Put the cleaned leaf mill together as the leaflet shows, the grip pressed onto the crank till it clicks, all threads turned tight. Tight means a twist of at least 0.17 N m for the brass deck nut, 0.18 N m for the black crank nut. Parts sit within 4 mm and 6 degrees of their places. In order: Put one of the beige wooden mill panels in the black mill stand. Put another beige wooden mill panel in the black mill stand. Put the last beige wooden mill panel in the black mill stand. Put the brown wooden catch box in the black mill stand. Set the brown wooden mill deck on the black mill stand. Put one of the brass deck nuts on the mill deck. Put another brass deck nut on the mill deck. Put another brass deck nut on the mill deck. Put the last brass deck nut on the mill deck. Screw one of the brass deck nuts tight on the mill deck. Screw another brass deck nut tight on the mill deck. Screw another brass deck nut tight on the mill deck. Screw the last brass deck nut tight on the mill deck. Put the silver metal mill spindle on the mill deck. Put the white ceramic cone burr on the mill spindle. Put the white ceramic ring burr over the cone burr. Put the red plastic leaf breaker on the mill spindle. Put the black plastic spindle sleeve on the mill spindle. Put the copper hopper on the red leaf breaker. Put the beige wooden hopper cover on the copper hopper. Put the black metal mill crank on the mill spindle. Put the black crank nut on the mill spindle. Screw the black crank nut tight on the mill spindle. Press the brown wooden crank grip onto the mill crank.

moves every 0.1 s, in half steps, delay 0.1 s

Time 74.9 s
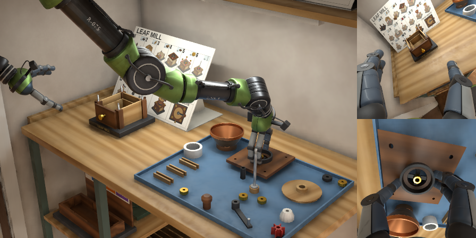C526 R557706619501600501452501412063t500461645i512540646m488541646e470626574 L396668657569546556529554421126t500575645i512426647m488426647e283612593

R496348545507476487500
R467364575509470485500
R435388601511466485500
R400422616513462487500
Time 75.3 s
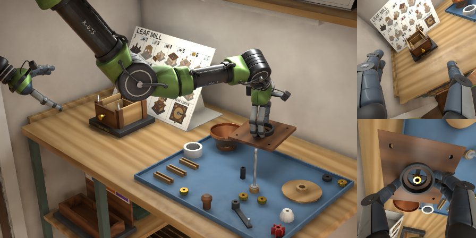C526 R556685626507600505464507407063t500461645i512540646m488541646e464629574 L396668657569546557529554421126t500575645i512426647m488426647e283612593

R379444620513460487500
R364462617513458489500
R356472612511456491500
R352478608511454493500
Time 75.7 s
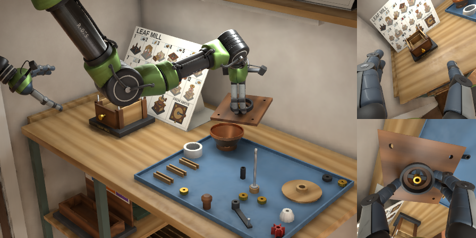C526 R538676645513598513486515402063t500461645i512540646m488541646e453633576 L396668657569546556529554421126t500575645i512426647m488426647e283612593

R349484603510452495500
R347486601510450495500
R345488599508448497500
R342488595504446500500
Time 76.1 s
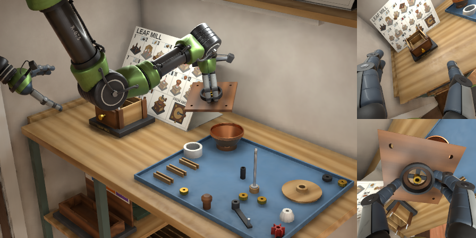C526 R515674662512597521512520403063t500461645i512540646m488541646e445636577 L396668657569546556529554421126t500575645i512426647m488426647e283612593

R342490593502446502500
R340492589498444502500
R340494587494442503500
R337496586488440501500
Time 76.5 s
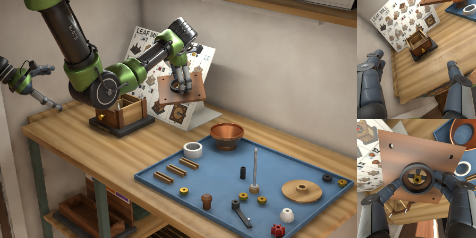C526 R490673676505597524539520410063t500461645i512540646m488541646e440636582 L395668658569546556529554421126t500575645i512426647m488426647e283612593

R337496586484438502500
R335502582480436500500
R335506578478436498500
R343516565473438494500
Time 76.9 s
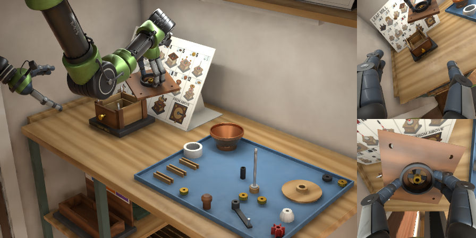C526 R465673690498599515567513427063t500461645i512540646m488541646e438632594 L395668658569546556529554421126t500575645i512426647m488426647e283612593

R360528551473444492500
R399540532479458494500
R439548514485472495500
R472538503
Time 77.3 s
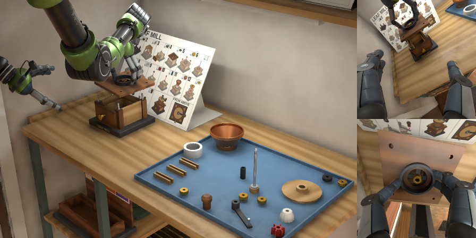C526 R444678698500600502585501447063t500461645i512540646m488541646e434626605 L395669658569546556529554421126t500575645i512426647m488426647e283612593

hold
hold
hold
hold
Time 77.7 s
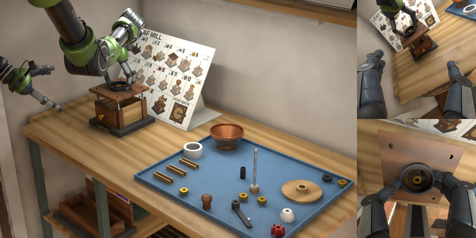C526 R442682698500600499587500451063t500461645i512540646m488541646e434625607 L395668658569546556529554421126t500575645i512426647m488426647e283612593

hold
hold
hold
R502498496
hold
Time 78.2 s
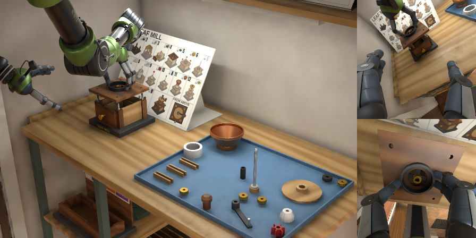C526 R442683698500600499587500451063t500461645i512540646m488541646e434626606 L395669658569546556529554421126t500575645i512426647m488426647e283612593

hold
R502496496
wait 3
R500506498
R500512500500498498500
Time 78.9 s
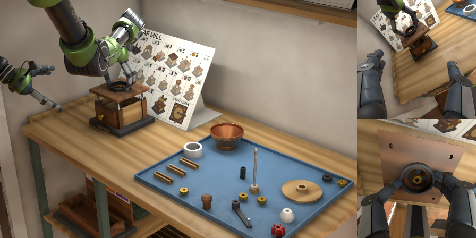C526 R443682698500600499587500451063t500461645i512540646m488541646e434626606 L395668658569546556529554421126t500575645i512426647m488426647e283612593

R500516500
R500512500
R500508498
R500504498502500500500
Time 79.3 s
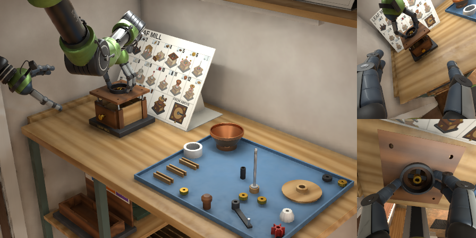C526 R443685698501600499588499452063t500461645i512540646m488541646e434625607 L395669658569546556529554421126t500575645i512426647m488426647e283612593

R500506498
R500508496
hold
hold
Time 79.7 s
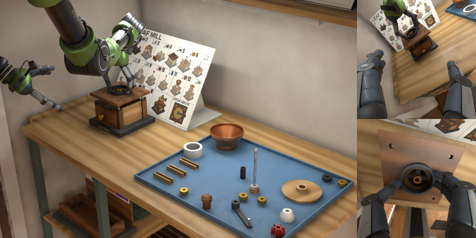C526 R443687698501600500588499452063t500461645i512540646m488541646e434625607 L395668658569546556529554421126t500575645i512426647m488426647e283612593

R500500498
R500498498
hold
hold
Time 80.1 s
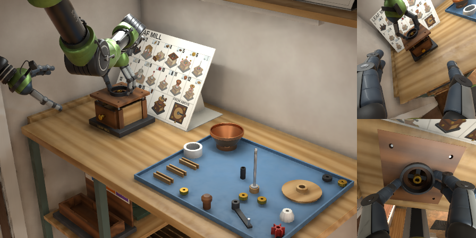C526 R443687698501600500588499452063t500461645i512540646m488541646e434625607 L395668658569546556529554421126t500575645i512426647m488426647e283612593

R500508498
R500518498
R500524496
R500522498
R500514496
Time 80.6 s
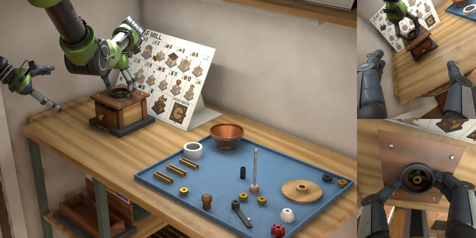C526 R443690698501600500588499452063t500461645i512540646m488541646e434625607 L395668658569546556529554421126t500575645i512426647m488426647e283612593

hold
hold
R500498498
R500498498
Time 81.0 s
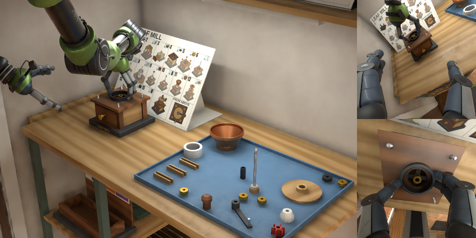C526 R443692698501600500588499452063t500461645i512540646m488541646e434625607 L395668658569546556529554421126t500575645i512426647m488426647e283612593

hold
R500500498t500525495i500479497m500479497
Rt500508499i500493499m500493499
R500498498t500499500i500501500m500501500
Rt500498500i500502500m500502500
Rt500497500i500503500m500503500
Rt500496500i500504500m500504500
Rt500491500i500507500m500508500
Rt500493500i500505500m500505500
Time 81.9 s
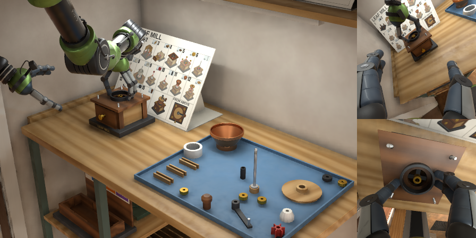C526 R443692698501600500588499452073t500456645i512545646m488545646e434625607 L395669658569546556529554421126t500575645i512426647m488426647e283612593

Rm500502500
hold
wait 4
R500494496
R502476496
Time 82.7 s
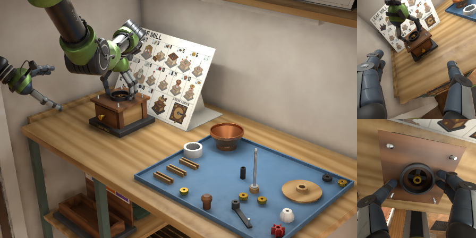C526 R443691698501600500588499452082t500450645i512549646m488549646e434625607 L395669658569546556529554421126t500575645i512426647m488426647e283612593

R510456495502500498500t500505500i500495500m500495500
R543446488505502493500t500513500i500488500m500488500
R581448480509504487500t500513500i500488500m500488500
R622464468512504481500t500513500i500488500m500488500
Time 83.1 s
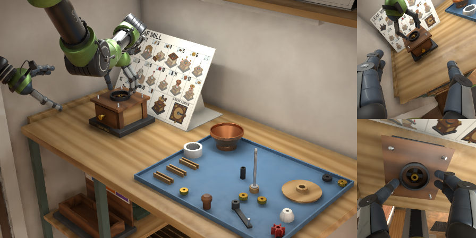C526 R448685697504600502587498451063t500460645i512540646m488540646e435626605 L395669658569546556529554421126t500575645i512426647m488426647e283612593

R649482462514502477500t500512500i500488500m500488500
R666496454513502473500t500511500i500488500m500488500
R672504448513500469500t500503500i500497500m500497500
R671506442513498467500t500513497i500490498m500490498
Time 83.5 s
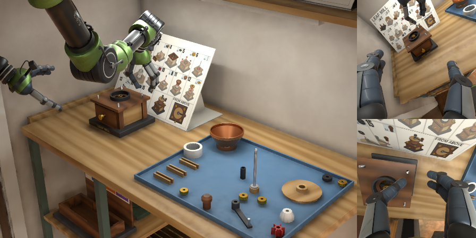C526 R472683692517598509586490450039t500472645i512528647m488528647e441628599 L395668658569546556529554421126t500575645i512426647m488426647e283612593

R671506438513496465500t500501500i500498500m500498500
R668506430511494463500t500512497i500490498m500490498
R666504424506492461500t500497502i500500501m500500501
R663502418504488461500t500506499i500495499m500495499
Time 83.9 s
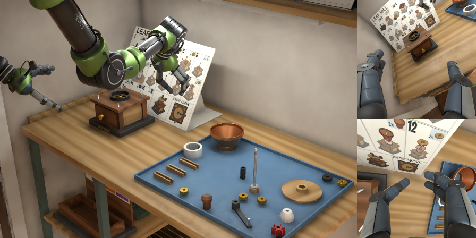C526 R499684682534592516584477451024t500480644i512521645m488522645e446630593 L395668658569546556529554421126t500575645i512426647m488426647e283612593

R658502413500486462500t500494502i500503501m500503501
R656500407498484460500t500496501
R651498399494482460500
R646496392492480461500
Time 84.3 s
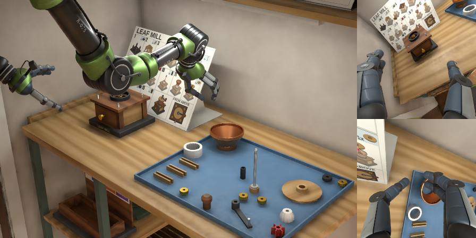C526 R525684668551584520582460458031t500475645i512524646m488524646e451631587 L396668658569546556529554421126t500575645i512426647m488426647e283612593

R640496386488476461500
R635496379484472461500
R629496373478470462500
R622496364473466464500
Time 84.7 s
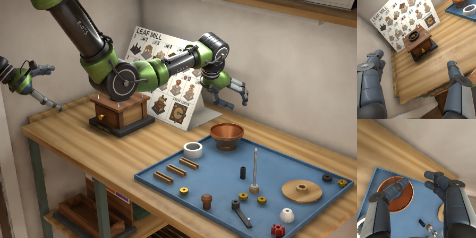C526 R547684650564573523576441473032t500475645i512524646m488524646e455631581 L395668657569546556529554421126t500575645i512426647m488426647e283612593

R613498357469460467500
R602502350463454471500
R590506343458450476500
R575510336452446484500
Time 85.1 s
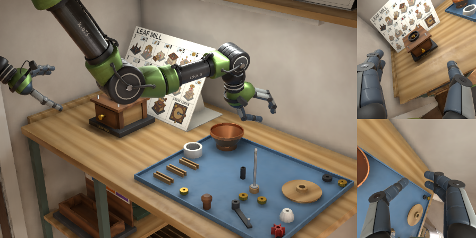C526 R564684628570566526568427502032t500475645i512524646m488524646e460631575 L396668657569546556529554421126t500575645i512426647m488426647e283612593

R556516330447440493500
R534524326444436503500
R510532324441432516500
R482536327439430530500
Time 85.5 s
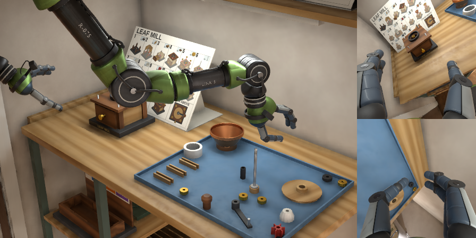C526 R571688598559575529558435550032t500475645i512524646m488524646e465630569 L396668657569546556529554421126t500575645i512426647m488426647e283612593

R458538333440432544500
R431542346441436558500
R413546364446442565500
R407554392452454565500
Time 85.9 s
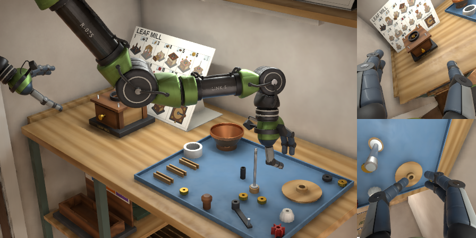C526 R563695577531593520549467580032t500475645i512524646m488524646e470627564 L396668657569546556529554421126t500575645i512426647m488426647e283612593

R412566422461466558500
R438570456474480541500
R460566478484488524500
R481546492
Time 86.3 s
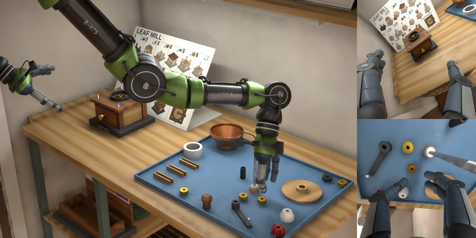C526 R552706566504600506542493591032t500475645i512524646m488524646e475623565 L396668657569546556529554421126t500575645i512426647m488426647e283612593

hold
hold
R496502500
hold
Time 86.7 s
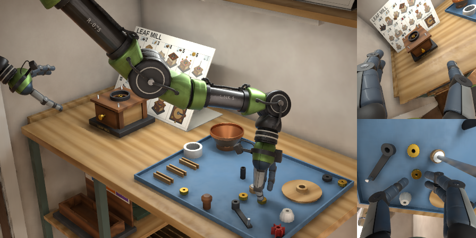C526 R551709566502600505541495591032t500475645i512524646m488524646e477622565 L396668657569546556529554421126t500575645i512426647m488426647e283612593

hold
R496506500500492500500
R494512501500484500500
R494514499500484500500
R494514499
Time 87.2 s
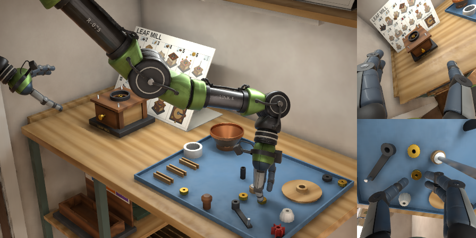C526 R551710566502600505537495593032t500475645i512524646m488524646e476623565 L396668657569546556529554421126t500575645i512426647m488426647e283612593

R496514498
R496516500
R498518500
R498518500t500504500i500496500m500496500
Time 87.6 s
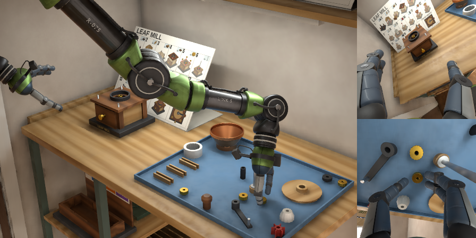C526 R550713566502600505534495594032t500475645i512524646m488524646e477622566 L396668657569546556529554421126t500575645i512426647m488426647e283612593

Rt500505500
Rt500505500i500495500m500495500
Rt500505500i500495500m500495500
Rt500505500i500495500m500495500
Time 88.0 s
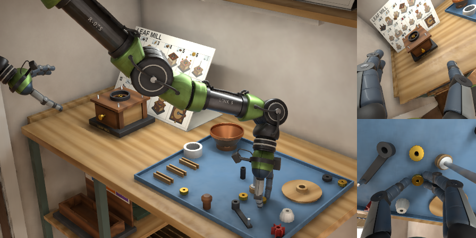C526 R550715566502600505534495594023t500480645i512520646m488520646e478621566 L396668657569546556529554421126t500575645i512426647m488426647e283612593

Rt500505500i500495500m500495500
Rt500505500i500495500m500495500
Rt500502499i500499499m500499499
Rt500506497i500496498m500496498
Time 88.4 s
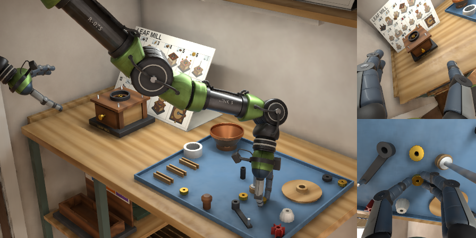C526 R550715566502600505534495594016t500483646i512516647m488517647e478621566 L396668657569546556529554421126t500575645i512426647m488426647e283612593

Rt500510495i500493497m500493497
Rt500510496m500492497
Ri500492497m500491497
hold
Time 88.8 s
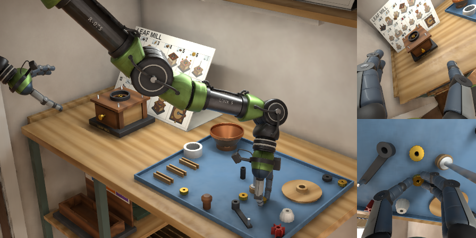C526 R550715566502600505534495594014t500485644i512516646m488517646e478621566 L396668657569546556529554421126t500575645i512426647m488426647e283612593

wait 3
R498498500
hold
hold
R498478500
R502454500
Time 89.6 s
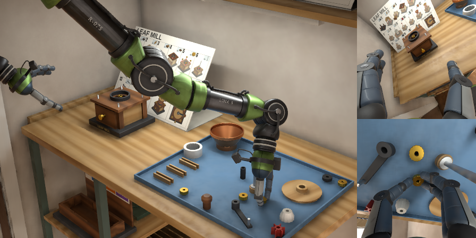C526 R550715566502600505534495594014t500485644i512516646m488516646e478621566 L396668657569546556529554421126t500575645i512426647m488426647e283612593

R520422498500496500500
R538398502502492500500
R547384530504482502500
R543384568504472504500
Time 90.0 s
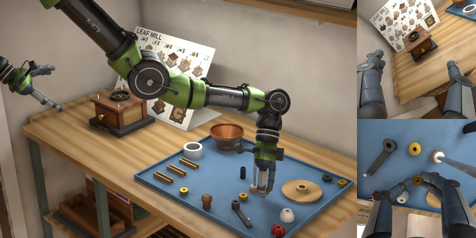C526 R554704566502600505531494595014t500485644i512516646m488516646e477622566 L396668657569546556529554421126t500575645i512426647m488426647e283612593

R521406613505464506500
R495430643505460508500
R471456661505458508500
R454472667505458508500
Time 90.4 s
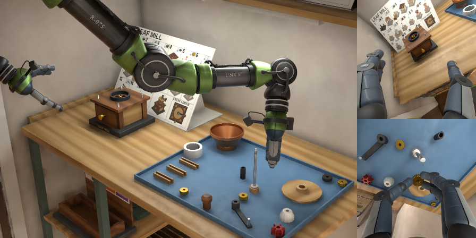C526 R557690583498600508514493599014t500485644i512516646m488516646e479619574 L396668657569546557529554421126t500575645i512426647m488426647e283612593

R439484666505460508500
R427492664505460508500
R419496658503462506500
R410498655503462506500
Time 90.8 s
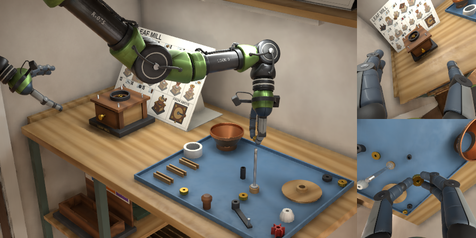C526 R548687609492599508492491599014t500485644i512516646m488516646e474619584 L396668657569546557529554421126t500575645i512426647m488426647e283612593

R404500650502462504500
R397500646502462504500
R389500641502462502500
R382500636500462502500
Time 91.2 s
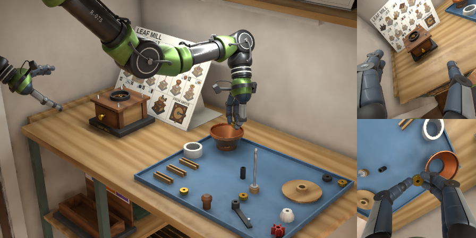C526 R534687632488599507472490595014t500485644i512516646m488516646e467620594 L396668657569546556529554421126t500575645i512426647m488426647e283612593

R376498630500460502500
R371498625500460502500
R367496619500462502500
R362496613502462500500
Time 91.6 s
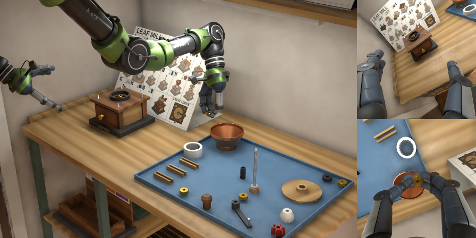C526 R515687653486599504453490587014t500485644i512516646m488516646e457621602 L395668658569546556529554421126t500575645i512426647m488426647e283612593

R358492608502462500500
R353492602502462498500
R348488597502462498500
R346488591502462498500
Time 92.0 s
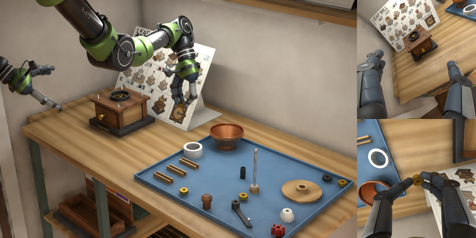C526 R493687670487599501436490576014t500485644i512516646m488516646e446621608 L395668658569546556529554421126t500575645i512426647m488426647e283612593

R343484585502460498500
R339482578502460496500
R336480572504462496500
R333478564504462496500
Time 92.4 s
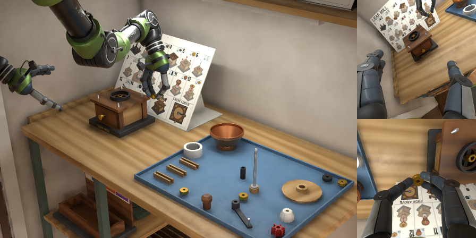C526 R468685684489599499421492561014t500485644i512516646m488516646e435621613 L395668658569546556529554421126t500575645i512426647m488426647e283612593

R333476558505462493500
R332476552505462493500
R338480545507464493500
R351486540507468493500
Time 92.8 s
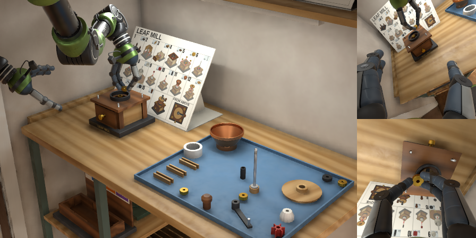C526 R442681693493600499410494543014t500485644i512516646m488516646e423620615 L395668658569546556529554421126t500575645i512426647m488426647e283612593

R388508527506476495500
R427524517504484498500
R464528505t500508498m500490497
hold
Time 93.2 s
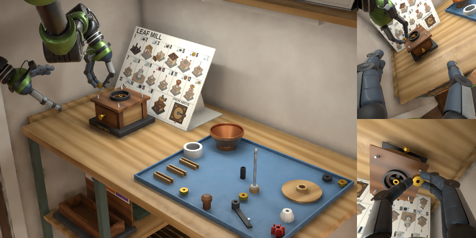C526 R425683698496600501405495531014t500485644i512516646m488516646e416619617 L395668658569546556529554421126t500575645i512426647m488426647e283612593

hold
hold
hold
hold
